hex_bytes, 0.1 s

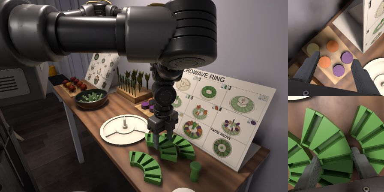R 57 442 522, 1 100 1, 79 -1 61, 56. L 64 276 885, 32 94 -12, -35 0 -94, 59. Base. Camera 497, -2 43 90, 100 4 0

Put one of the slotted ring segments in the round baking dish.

8F182C7C2800800800932800800800800800800759800800800
